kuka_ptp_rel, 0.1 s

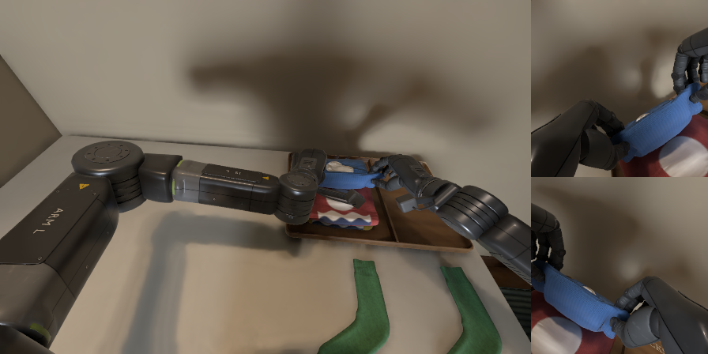R joints 36 60 -39 116 27 -37 54, 551 -208 908, 46 26 -85, 86 12 50, 4, tips 17 42 122, 21 61 126, 4 60 125, -13 54 122, -28 55 109. L joints 85 14 -98 103 11 -73 100, 546 -60 908, 45 -25 -86, -87 10 -49, 4, tips 17 -40 123, 22 -59 126, 4 -58 126, -13 -52 122, -28 -53 109. Torso joints 242. Base. Head 6 41. Camera 119 47 1335, 69 5 -73, 10 -100 2

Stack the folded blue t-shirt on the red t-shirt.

R: PTP_REL {A1 -1.51, A2 0.40, A3 0.43, A4 0.73, A5 -1.36, A6 0.39, A7 1.02}
R: GRIP(0.0)
L: PTP_REL {A1 -0.56, A2 -0.01, A3 -0.46, A4 0.67, A5 -0.83, A6 -0.68, A7 0.57}
L: GRIP(0.2)
